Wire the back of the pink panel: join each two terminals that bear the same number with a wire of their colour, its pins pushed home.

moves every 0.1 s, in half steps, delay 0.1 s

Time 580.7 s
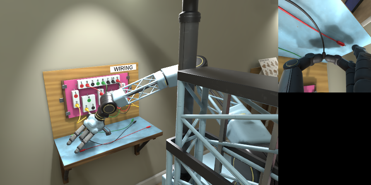C517 R424642485446583518457491410004t500483658i530594677m500511660r470595677e572545474

hold
R508498498501502498500
R514494497505504495500
R525488492510506491500
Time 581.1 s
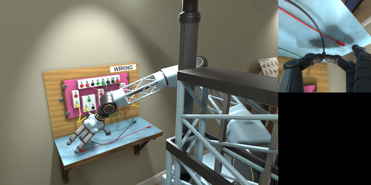C517 R424642485447583518456492410004t500483658i530594677m500511660r470595677e571545473

R533484492514508489500
R544478487519512483500
R552474486524514478500t500507495
R558470484525516476500t500508494m500487492e458428444
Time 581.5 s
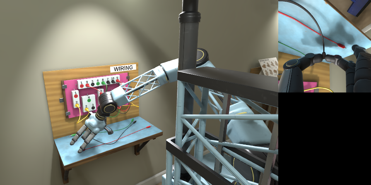C517 R431639484455585529451503413004t500483658i530594677m500511660r470595677e570534468

R559468488525518474500t500510494m500485491e454436445
R556468493527518473500t500511493m500483489e448444447
R550466494527518473500t500513492m500480487
R545468500526518473500t500514490m500478485
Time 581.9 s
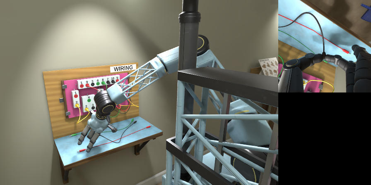C517 R442632482474584548444527422004t500483657i530594677m500511660r470595677e564519457

R541468507527518473500
R532468513526518473500t500516490m500476485
R521466520526518473500
R507466529526518473500
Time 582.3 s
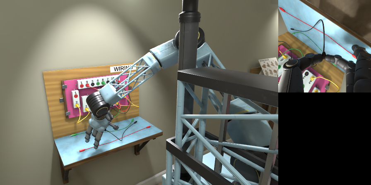C517 R451625483494576565443550435004t500483657i530594677m500511660r470595677e555512448

R495470538528518473500e410528478
R481472548529518475500e402544486
R468474557527518475500
R457476562525516477500
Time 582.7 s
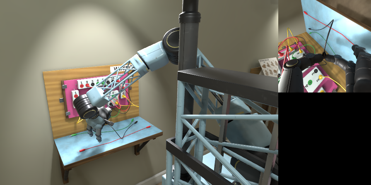C517 R451618491515562577447571453004t500483658i530594677m500511661r470595677e541515444

R450480565524514478500
R450486565519512483500
R451490563514508489500e424570493
R464496554509504494500e444558499
